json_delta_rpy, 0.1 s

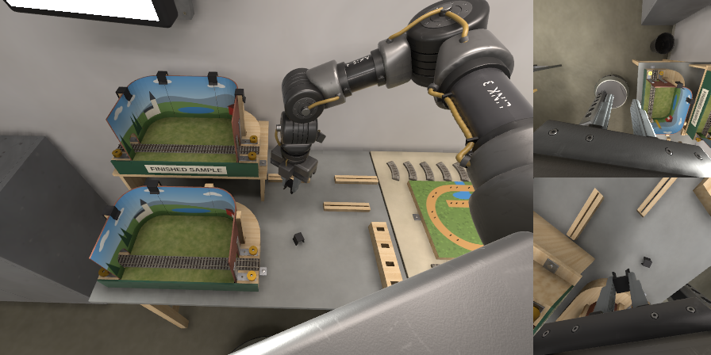R 500 -234 191, 0 1 -100, -84 -54 -1, 23. L 330 400 498, 0 0 -100, 82 -57 0, 31. Base. Head -20 52. Camera 121 -26 769, 58 -21 -79, -34 -94 0

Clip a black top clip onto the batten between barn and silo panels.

{"right": {"position": {"x": -6.5, "y": 21.7, "z": 12.1}, "rotation": {"roll": 0.2, "pitch": 0.2, "yaw": 4.4}, "grip": 0.00}}
